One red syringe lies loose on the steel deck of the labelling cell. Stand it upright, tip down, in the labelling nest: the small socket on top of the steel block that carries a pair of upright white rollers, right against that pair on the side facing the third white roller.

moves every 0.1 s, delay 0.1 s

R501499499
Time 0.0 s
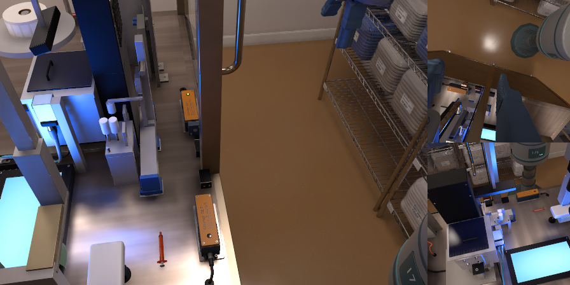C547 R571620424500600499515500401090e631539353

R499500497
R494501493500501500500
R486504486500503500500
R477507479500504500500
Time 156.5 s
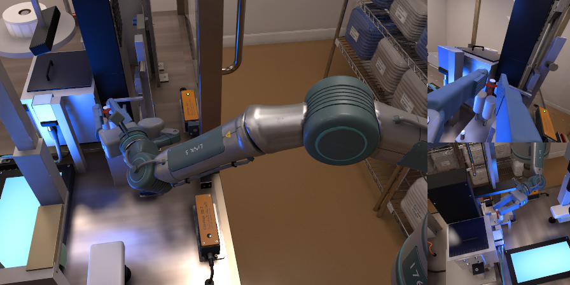C547 R438658419450505586586504550022e551605350

R502500499
R502500499501500500500
R502501499
hold
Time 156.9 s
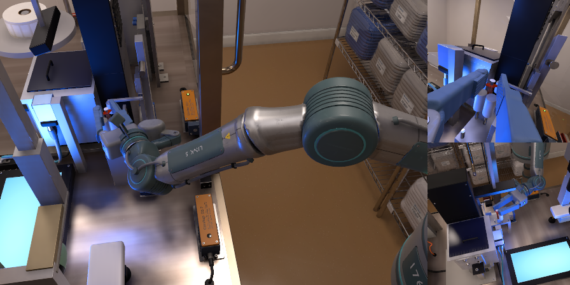C547 R438659419450504586586504550022e551606350

R501500499
R502500499
R502500499
R502500499
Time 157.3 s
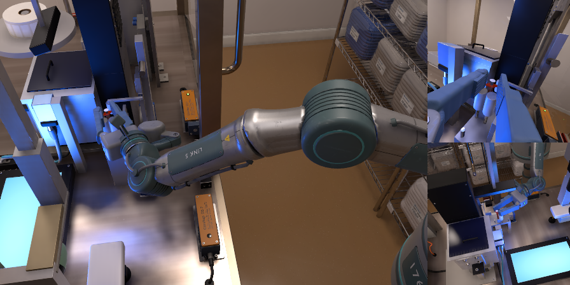C547 R438660419450504586586504550022e550606350

hold
R501500499
hold
R502500499
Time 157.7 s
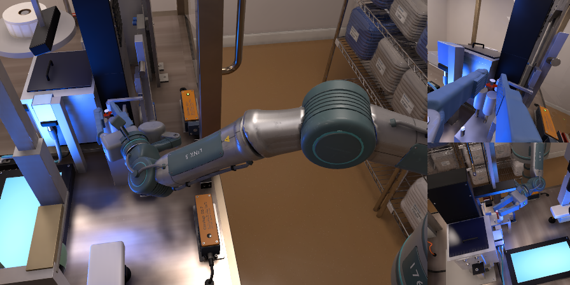C547 R438660419450504586586504550022e550607350

R502498499
hold
hold
hold
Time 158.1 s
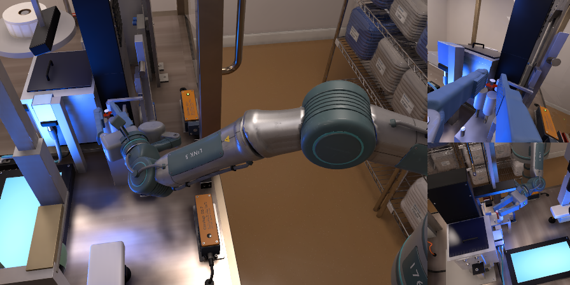C547 R438660419450504586586504550022e550607350

hold
hold
R502498499500500500510
hold
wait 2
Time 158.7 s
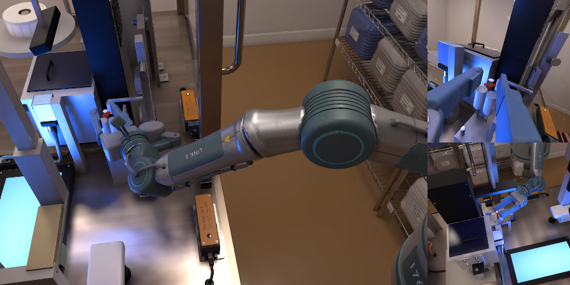C547 R438661419450504586586504550032e550607350

hold
hold
hold
R502498499500500501493
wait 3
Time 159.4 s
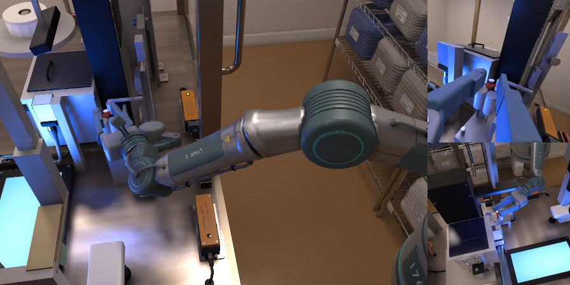C547 R438660419450504586586504550025e550607350

hold
R501498499500500500506
R502498499
R502498499500500500513
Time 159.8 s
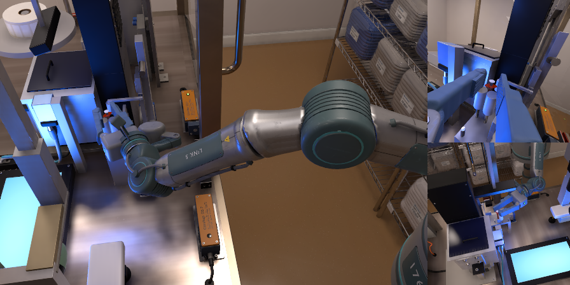C547 R438661419450504586586504550025e550607350

R503496500
R504494500500500500507
R506487496
R507478491500500500508
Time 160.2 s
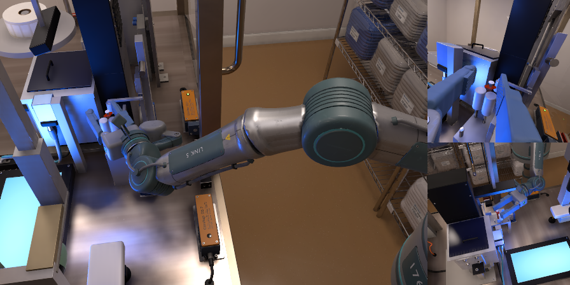C547 R439659419450504586586504550044e551604350

R510469482
R514467475500500500507
R517469470
R517474470
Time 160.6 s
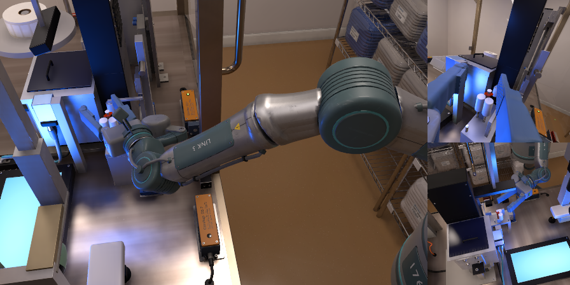C547 R444647410449504586586504551058e555590345

R514482476
R510489484
R506495492
hold
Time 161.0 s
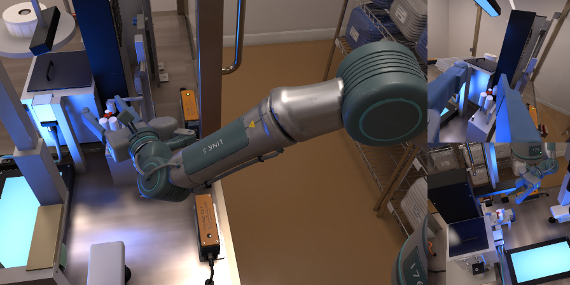C547 R448642403449504586586504551058e558584341

hold
hold
hold
hold
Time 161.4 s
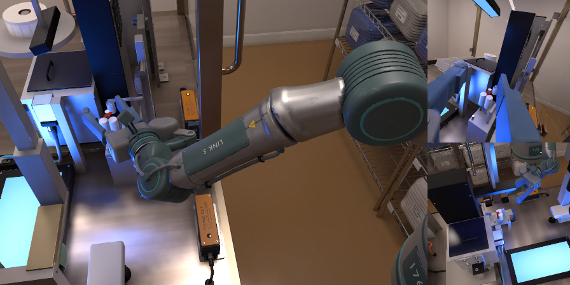C547 R448642403449504586586504551058e558584341

hold
hold
hold
hold
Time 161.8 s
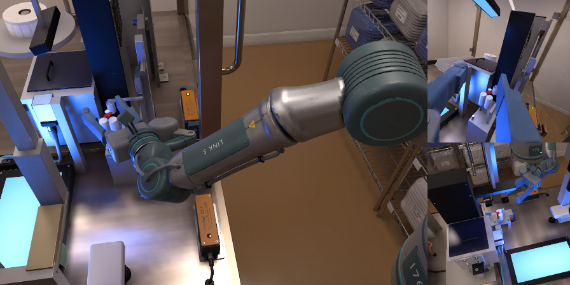C547 R448642403449504586586504550058e558584341

done
